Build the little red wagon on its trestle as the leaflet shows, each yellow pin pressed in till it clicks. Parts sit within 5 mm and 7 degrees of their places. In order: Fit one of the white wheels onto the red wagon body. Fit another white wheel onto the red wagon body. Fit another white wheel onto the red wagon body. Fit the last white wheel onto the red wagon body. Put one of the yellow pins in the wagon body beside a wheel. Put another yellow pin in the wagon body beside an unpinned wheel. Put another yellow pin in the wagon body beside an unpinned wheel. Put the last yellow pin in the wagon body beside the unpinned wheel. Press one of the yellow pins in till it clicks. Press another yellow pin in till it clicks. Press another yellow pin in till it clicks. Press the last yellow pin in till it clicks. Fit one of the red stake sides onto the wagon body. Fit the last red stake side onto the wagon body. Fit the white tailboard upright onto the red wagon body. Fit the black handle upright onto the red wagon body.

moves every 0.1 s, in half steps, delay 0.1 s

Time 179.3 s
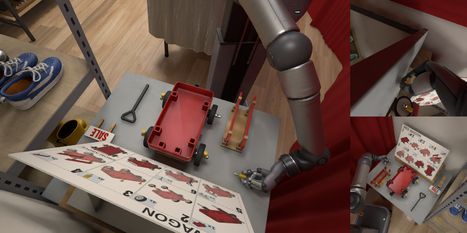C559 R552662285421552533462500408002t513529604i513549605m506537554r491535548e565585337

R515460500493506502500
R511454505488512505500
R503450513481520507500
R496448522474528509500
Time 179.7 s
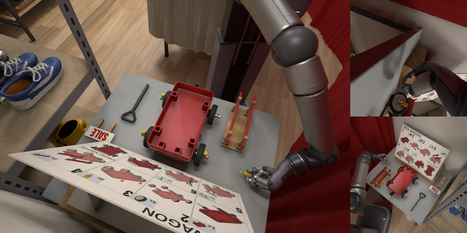C559 R554656285422552534458496409002t513529604i513549605m506538552r491536547e566581337

R492446527468532510500
R490446528466534511500
R489446530466536511500
R488446530468536512500
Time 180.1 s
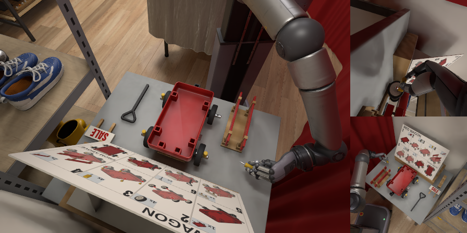C559 R553647289425554538443478421002t513529604i513549605m506538552r491536547e566576336

R489448530468536512500
R489454530468534512500
R489464530468534512500
R489472530468536512500
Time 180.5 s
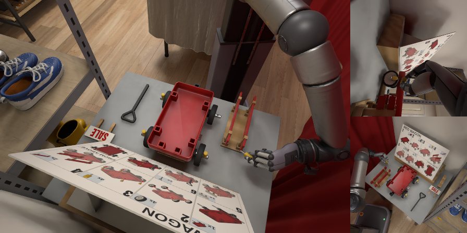C559 R551639294430558542431460440002t513529604i513549605m506538552r491536547e565572336

R489478530468536512500
R489482530466536511500
R488486530468534512500e501494502
R488486530468534512500e510492503
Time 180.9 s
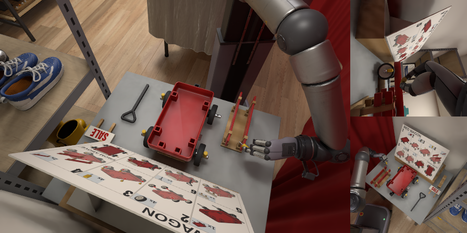C559 R549636299435562545424446464002t513529604i513549605m506538552r491536547e564571336

R489486530468534512500
R491488531466536511500
R489488532466536511500e496488499
R489490530466536511500e498488499
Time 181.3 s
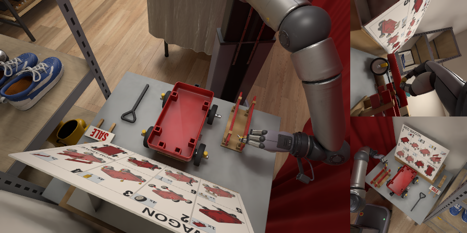C559 R547634304440567545423437491002t513529604i513549605m506538552r491536547e565570336

R489490530468536512500e499484502
R491492531468534512500
R489492532468534512500
R489494532468534512500
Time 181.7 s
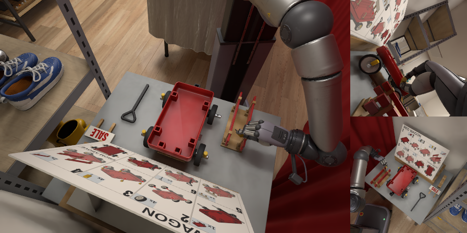C559 R545633309445571543429433520002t513529604i513549605m506538552r491536547e564567336

R489494532468536512500
R489496530468536510500
R489496530466536509500
R489496532466536511500t503510497r500501499
